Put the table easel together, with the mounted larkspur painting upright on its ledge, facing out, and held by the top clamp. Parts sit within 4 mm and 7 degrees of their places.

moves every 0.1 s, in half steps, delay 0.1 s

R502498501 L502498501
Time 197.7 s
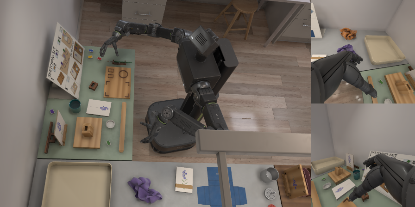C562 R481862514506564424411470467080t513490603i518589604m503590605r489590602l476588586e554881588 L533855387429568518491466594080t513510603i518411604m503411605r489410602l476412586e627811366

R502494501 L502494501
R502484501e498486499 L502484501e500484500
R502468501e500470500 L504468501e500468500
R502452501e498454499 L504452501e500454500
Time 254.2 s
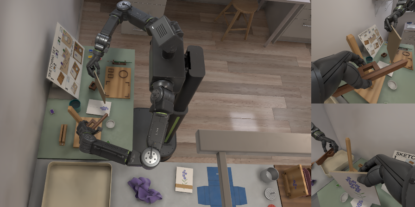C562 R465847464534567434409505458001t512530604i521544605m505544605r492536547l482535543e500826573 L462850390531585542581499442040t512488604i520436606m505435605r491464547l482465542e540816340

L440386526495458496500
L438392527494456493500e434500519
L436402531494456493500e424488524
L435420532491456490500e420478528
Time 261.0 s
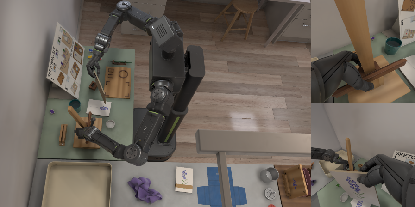C562 R465847465534567434409505458001t513530604i520544605m505544605r492536547l482535543e500826573 L452901404519588544598478501058t512496605i520426605m505425605r491466555l482467550e525828347

R500496474497508497500 L485442455499506493500
R500496452496514494500 L483438439497512490500
R495494425496522494500 L488446418498518488500
R490490401495528491500 L494458401499524491500
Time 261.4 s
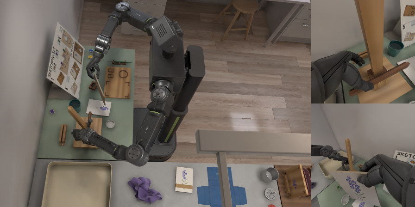C562 R465847460533566432408507462001t513530604i520544605m505544605r492536547l482535543e497828570 L450892397523588542597475498057t512496605i520426605m505425605r491466555l482467550e526823346

R483488386491532490500 L510474390501526496500
R477488379490534487500 L525488383501524503500
R468492382490534487500 L537496390501520507500
R458498389492536488500 L543498403503516510500
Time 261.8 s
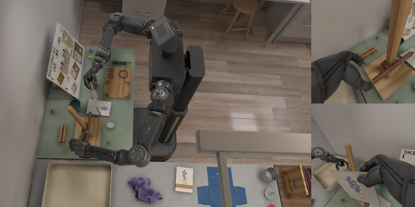C562 R461845441524561425403512478001t513530604i520544605m505544605r492536547l482535543e488834552 L450887378532587539595472484057t512496605i520426605m505425605r491466555l482467550e529821344

R451510407492534488500 L538498427503512510500
R447520427493530491500 L528498451501508507500
R450526452494522493500 L518498477
R457526474495516496500
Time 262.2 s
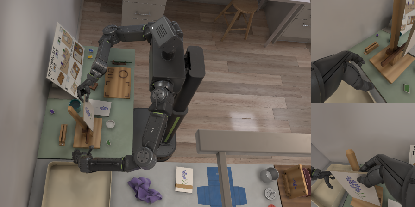C562 R452846423514556418402519496001t513530604i520544605m505544605r492536547l482535543e483838532 L457887363530588538595478476057t512496605i520426605m505425605r491466555l482467550e535819342

R468522489
R479516498
R490508503
L502498501
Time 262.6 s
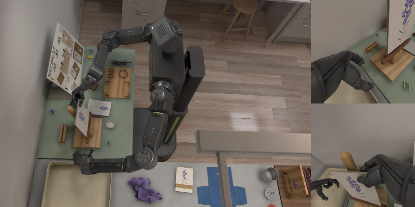C562 R445850419509554417402521502001t513530604i520544605m505544605r492536547l482535543e483840527 L457887362530588538594478476057t512496605i520426605m505425605r491466555l482467550e536818341

hold
hold
hold
Rt502515495l501499501
